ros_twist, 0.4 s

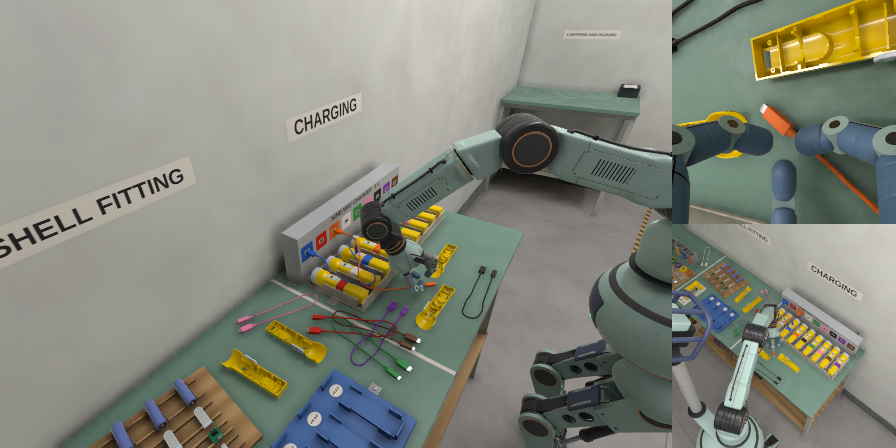R 449 201 27, -39 -40 -83, 59 59 -56, 18, tips 0 -17 133, 14 9 133, -15 9 132. Base. Camera 198 924 679, 51 -68 -53, -81 -58 -4

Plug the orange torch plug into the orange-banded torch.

twist: {linear: {x: -0.011, y: -0.015, z: -0.050}, angular: {x: 0.01, y: -0.02, z: -0.02}}
gripper: {position: 0.018}
thumb: {thumb_x: 0.000, thumb_y: 0.000, thumb_z: 0.000}
index: {index_x: 0.000, index_y: 0.000, index_z: 0.000}
middle: {middle_x: 0.000, middle_y: 0.000, middle_z: 0.000}
cmd_vel: {linear: {x: 0.000, y: 0.000}, angular: {z: 0.000}}
